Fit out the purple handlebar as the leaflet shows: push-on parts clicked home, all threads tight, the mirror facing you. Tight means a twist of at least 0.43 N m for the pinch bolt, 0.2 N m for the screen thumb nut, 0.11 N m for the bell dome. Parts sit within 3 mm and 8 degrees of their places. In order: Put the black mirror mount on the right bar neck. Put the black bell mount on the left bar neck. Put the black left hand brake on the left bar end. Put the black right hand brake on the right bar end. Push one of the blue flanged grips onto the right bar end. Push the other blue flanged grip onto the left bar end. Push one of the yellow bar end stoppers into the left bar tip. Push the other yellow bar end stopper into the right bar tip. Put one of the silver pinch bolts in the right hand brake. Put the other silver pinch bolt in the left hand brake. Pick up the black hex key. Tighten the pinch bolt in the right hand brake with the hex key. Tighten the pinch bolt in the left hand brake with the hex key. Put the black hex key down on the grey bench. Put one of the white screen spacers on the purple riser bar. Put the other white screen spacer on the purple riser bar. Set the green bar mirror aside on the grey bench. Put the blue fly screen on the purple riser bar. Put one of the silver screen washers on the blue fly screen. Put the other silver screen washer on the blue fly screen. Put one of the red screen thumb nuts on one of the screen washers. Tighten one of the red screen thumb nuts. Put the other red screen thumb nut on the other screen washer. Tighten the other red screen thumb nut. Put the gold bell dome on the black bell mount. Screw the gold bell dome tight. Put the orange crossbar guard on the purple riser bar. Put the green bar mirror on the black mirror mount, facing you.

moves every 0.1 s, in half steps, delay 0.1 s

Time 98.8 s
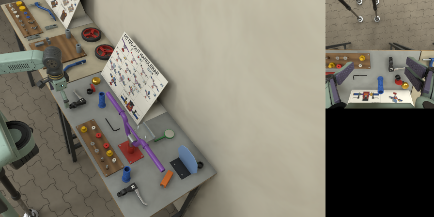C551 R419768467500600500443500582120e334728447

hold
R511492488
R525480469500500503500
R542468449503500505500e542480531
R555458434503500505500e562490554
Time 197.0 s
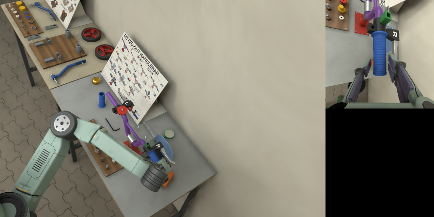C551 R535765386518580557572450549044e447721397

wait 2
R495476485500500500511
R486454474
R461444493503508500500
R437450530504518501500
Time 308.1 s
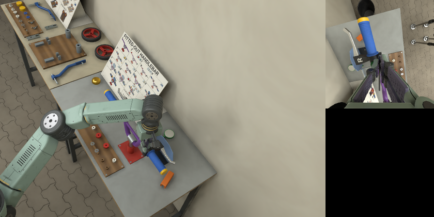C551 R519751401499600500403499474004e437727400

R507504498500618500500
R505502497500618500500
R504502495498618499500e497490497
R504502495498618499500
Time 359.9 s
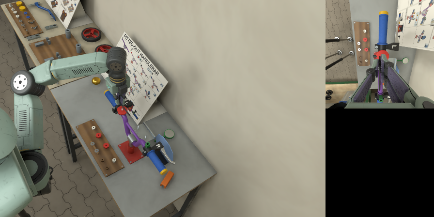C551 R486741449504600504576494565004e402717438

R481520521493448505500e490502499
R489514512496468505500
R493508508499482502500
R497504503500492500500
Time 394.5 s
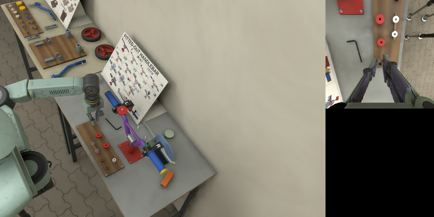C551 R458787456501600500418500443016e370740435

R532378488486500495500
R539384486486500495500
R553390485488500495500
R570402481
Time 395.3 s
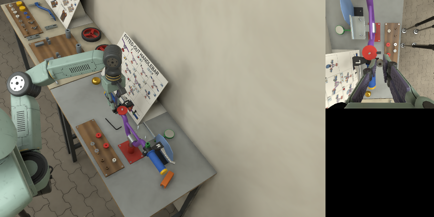C551 R485746449503600492418498443016e398720439

R612524479513500503500
R597556481510500501500
R567588487
R539604492
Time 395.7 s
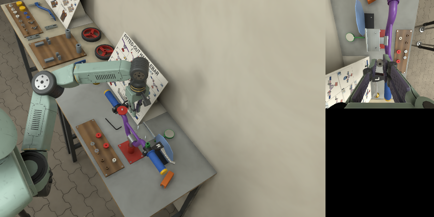C551 R507753445499600500418500443016e420718440

R517590499
R507566498
R503540500
R502520501
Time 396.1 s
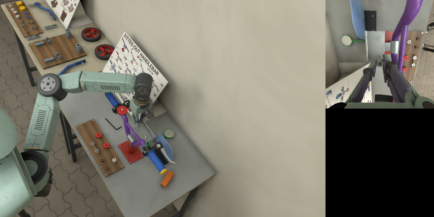C551 R511770444500600500418500443016e422726444

R500508500
hold
hold
R500500500
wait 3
R500504500
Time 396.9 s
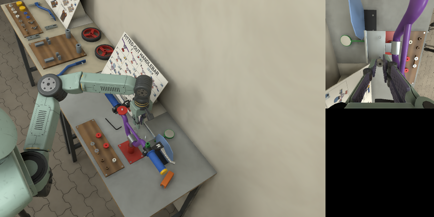C551 R511772444500600500418500443016e422727445

R499508502499500502500
R499510502
R500510500
R500508500
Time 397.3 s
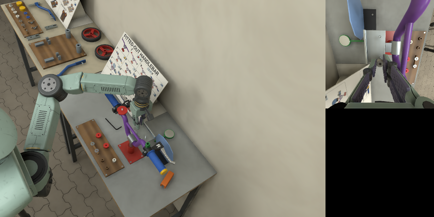C551 R511773444500600500418499443016e422728445

R500506500
R500506500
R500506500
R500504500
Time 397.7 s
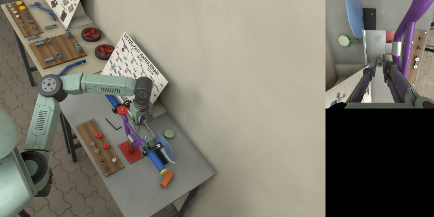C551 R511775444500600500418499443016e422728445

hold
hold
R500502500
R500506500
R500514500
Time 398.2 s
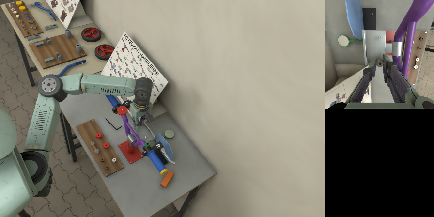C551 R511775444500600500418500443016e422728445

R500520500
R500524500
R500522500
R500516500
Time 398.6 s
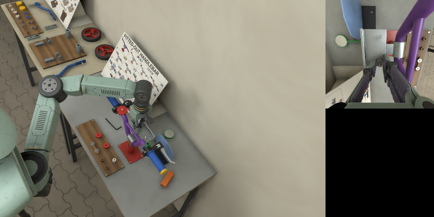C551 R511779444500600500418499443016e422730446

R500508500
hold
R500502500
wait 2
R500502500500500500510
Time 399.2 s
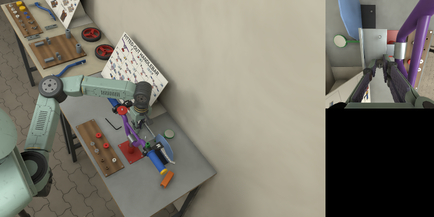C551 R511781444500600500418500443016e421731446

hold
hold
hold
hold
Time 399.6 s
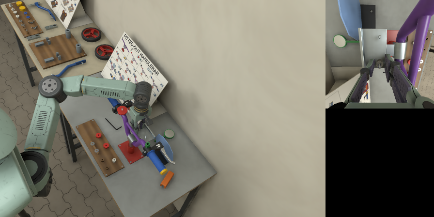C551 R511781444500600500418500443026e421731446

hold
R501470498500500500504
R505438494503500500500
R510412485510508495500
R510402474518516492500
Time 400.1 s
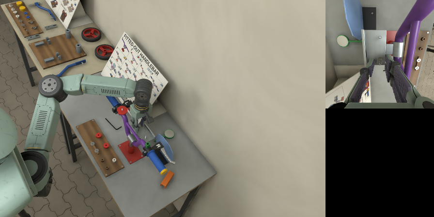C551 R511775443500600500418500443030e422728445

R486420453525526490500e479464484
R455450433528534493500e457492497
R431488424516540500500
R421520423499542507500
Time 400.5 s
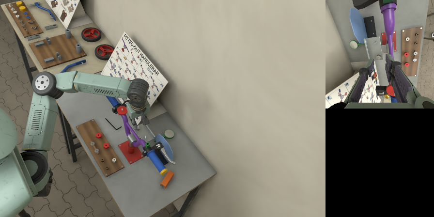C551 R508759434508598516409514460030e418721442

R425552434481540515500e453534512
R433576443473534519500e464548516
R451598459475522516500e474560520
R466614472485512508500e478564518
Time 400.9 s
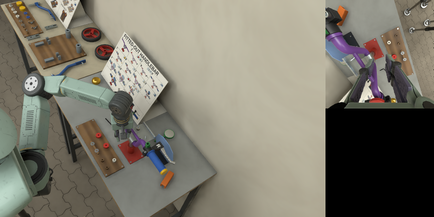C551 R493767419504600507401505486030e408728444

R476618482493504505500
R482610487
R487590491
R492562493
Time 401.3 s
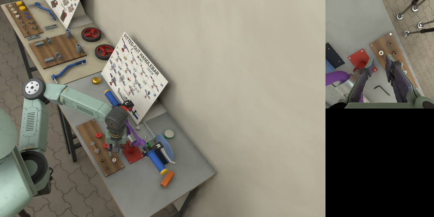C551 R487792415500600500400500491030e404740448

R497536497
R498520499
hold
hold
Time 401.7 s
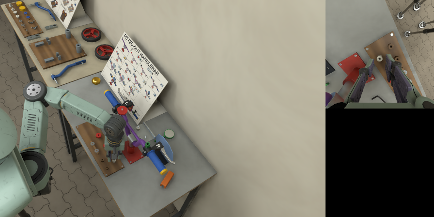C551 R486801414499600500400499491030e403745449

hold
hold
hold
R502512501
R502524501
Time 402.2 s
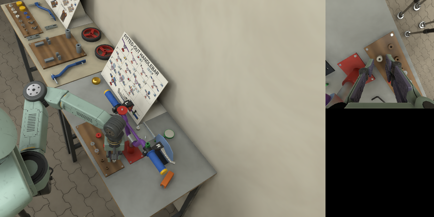C551 R486801414500600500400500491030e403745449

R500528500498502499500
R500526500
R500520500
R500516500
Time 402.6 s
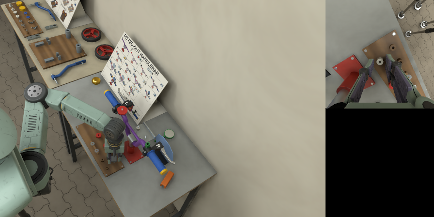C551 R486807414500600500400500492030e403748449

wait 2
R500500500
hold
R500500500500500500470
hold
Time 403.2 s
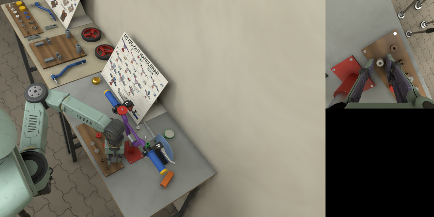C551 R486809414500600500400500492030e403749449

hold
hold
hold
hold
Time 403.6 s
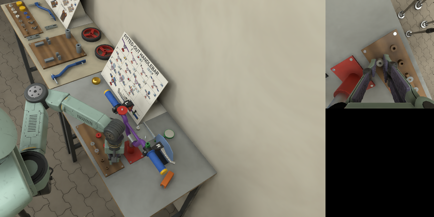C551 R486809414500600500400500492017e403749449

hold
hold
hold
hold
R502474501
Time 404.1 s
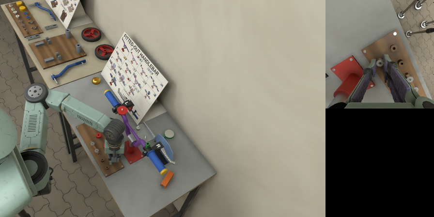C551 R486809414500600500400500492016e403749449

R504442501
R513416503
R523402504
R530394505
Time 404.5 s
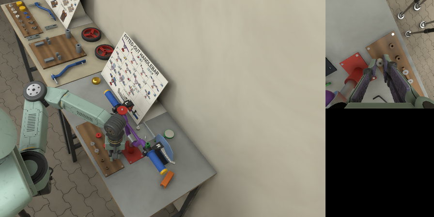C551 R488798415501600500400501492016e404744448

R534388506
R537392509
R543394514
R555404522503500497500
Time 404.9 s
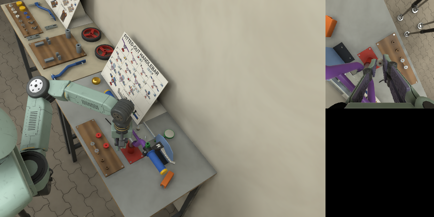C551 R494775416500600500400500492016e411732446

R570416532505500494500
R584444544503500497500
R587478553499500502500
R574526549499500504500
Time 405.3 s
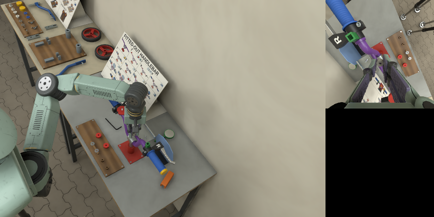C551 R508757423502600501400502492016e424724443

R550564536
R527570521
R512556511
R505538504
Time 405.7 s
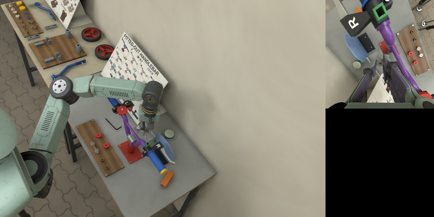C551 R520766430500600500400500492016e434729444

R500522503
hold
R500502500
hold
